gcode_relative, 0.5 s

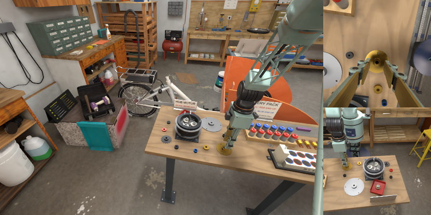R 710 83 69, 0 1 -100, -99 -16 0, 44. Base. Camera 61 241 732, 74 29 -60, 36 -93 0

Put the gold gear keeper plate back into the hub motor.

G91 G1 X-0.2 Y-0.1 Z-32.3
